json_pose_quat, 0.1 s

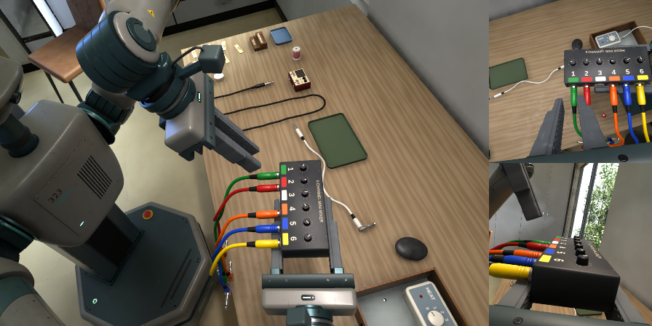R 695 37 1078, -34 94 1, 94 34 3, 70. L 599 62 1150, 42 22 -88, 45 -89 -1, 21. Camera 777 -232 1601, -33 50 -80, 91 38 -14
{"right": {"position": [0.695, 0.037, 1.078], "rotation": [0.574, -0.395, -0.585, -0.415], "gripper": 0.070}, "left": {"position": [0.599, 0.062, 1.150], "rotation": [0.060, -0.944, -0.224, -0.237], "gripper": 0.021}}

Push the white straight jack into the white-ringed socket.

{"right": {"position": [0.695, 0.038, 1.079], "rotation": [0.577, -0.397, -0.582, -0.412], "gripper": 0.060}, "left": {"position": [0.592, 0.115, 1.134], "rotation": [0.079, -0.918, -0.321, -0.217]}}
